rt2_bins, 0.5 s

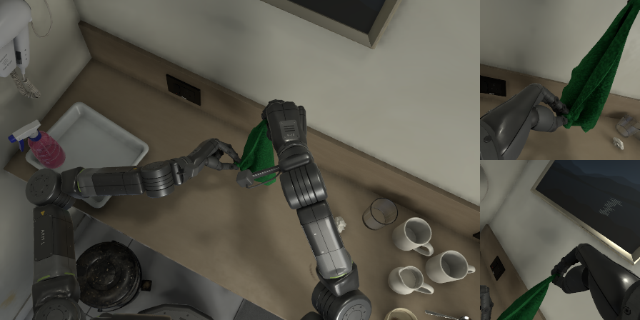R 623 8 440, 47 33 -82, 67 47 57, 0, tips 16 37 125, 25 47 125, 8 49 127, -10 43 56, -22 42 51. L 585 58 211, 30 -76 -57, -95 -29 -11, 0, tips 14 -37 126, 25 -49 125, 8 -52 127, -10 -42 56, -22 -42 51. Camera 168 -90 1258, 38 12 -92, 45 -89 6

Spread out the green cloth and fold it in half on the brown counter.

0 128 128 128 128 128 128 255 128 128 128 128 128 128 128 128 128 128 128 128 128 128 128 128 128 128 128 128 128 108 126 167 134 130 96 131 129 97 132 128 130 136 128 130 133
